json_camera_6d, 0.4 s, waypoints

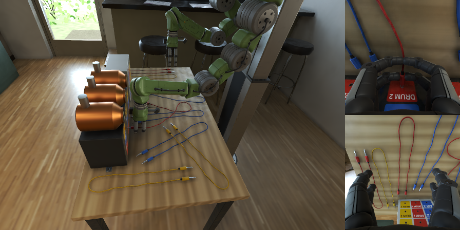R -9 -360 1142, -6 75 66, 13 66 -74, 126, tips 18 -74 147, 18 74 147, -18 74 147, -18 -74 147. L -169 71 892, -16 75 65, 15 66 -73, 0, tips 19 7 130, 18 -4 130, -18 -11 129, -18 12 129. Base. Camera 672, 6 -75 -66
{"right": {"position": [-0.009, -0.360, 1.142], "rotation": [0.989, -0.039, 0.142, 0.132, 0.660, -0.739], "gripper": 0.126, "thumb": [0.018, -0.074, 0.147], "index": [0.018, 0.074, 0.147], "middle": [-0.018, 0.074, 0.147], "ring": [-0.018, -0.074, 0.147]}, "left": {"position": [-0.169, 0.071, 0.892], "rotation": [0.977, 0.020, 0.212, 0.146, 0.664, -0.733], "gripper": 0.000, "thumb": [0.019, 0.007, 0.130], "index": [0.018, -0.004, 0.130], "middle": [-0.018, -0.011, 0.129], "ring": [-0.018, 0.012, 0.129]}, "base": [0.000, 0.000, 0.000]}

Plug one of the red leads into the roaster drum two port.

{"right": {"position": [-0.011, -0.359, 1.143], "rotation": [0.989, -0.041, 0.140, 0.132, 0.660, -0.739], "gripper": 0.126, "thumb": [0.018, -0.074, 0.147], "index": [0.018, 0.074, 0.147], "middle": [-0.018, 0.074, 0.147], "ring": [-0.018, -0.074, 0.147]}, "left": {"position": [-0.171, 0.072, 0.893], "rotation": [0.975, 0.021, 0.221, 0.151, 0.665, -0.731], "gripper": 0.000, "thumb": [0.018, -0.013, 0.113], "index": [0.018, 0.026, 0.102], "middle": [-0.018, 0.018, 0.106], "ring": [-0.018, -0.018, 0.106]}, "base": [0.000, 0.000, -0.001]}
